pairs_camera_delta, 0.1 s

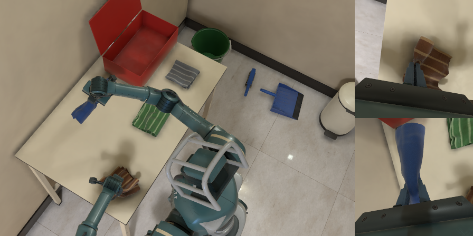R -359 -85 1726, -27 18 95, 81 57 12, 20. L -289 321 1754, -16 27 95, 50 -81 31, 4. Base. Camera 1758, 7 -47 -88

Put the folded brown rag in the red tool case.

R: position x=+0 y=+0 z=-1 rotation rx=+0.1 ry=+0.0 rz=+0.1 grip=-9 | L: position x=+6 y=-12 z=-15 grip=-4
